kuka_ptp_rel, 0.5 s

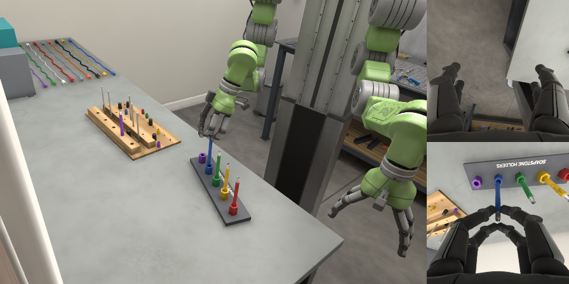R joints -24 -16 27 115 98 152 72, 418 -123 171, 29 -18 -94, 51 86 -1, 6, tips 18 -10 147, 18 11 147, -18 4 146, -18 -7 146. L joints 26 -17 74 54 122 145 -174, 452 376 176, 0 0 -100, 0 -100 0, 126, tips 18 74 147, 18 -74 147, -18 -74 147, -18 74 147. Torso joints 835. Base. Camera 1054 394 670, -67 -51 -54, -65 76 8

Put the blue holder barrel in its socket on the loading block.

R: PTP_REL {A1 -0.08, A2 0.92, A3 -3.13, A4 0.69, A5 2.36, A6 -2.83, A7 3.57}
R: GRIP(0.0)
